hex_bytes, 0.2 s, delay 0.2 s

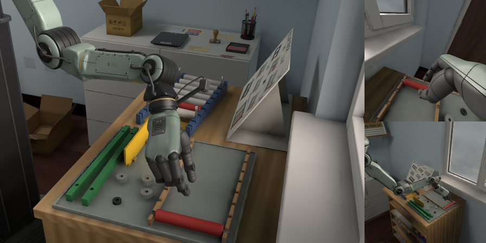R 33 555 704, 40 91 -12, -30 0 -96, 15, tips 20 32 148, 21 80 150, 8 52 90, -13 49 80. Base. Camera 668, 2 49 87, 100 -4 0

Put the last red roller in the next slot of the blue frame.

7A08198E7800800800DE9800800800800800800800800800800800800800800800
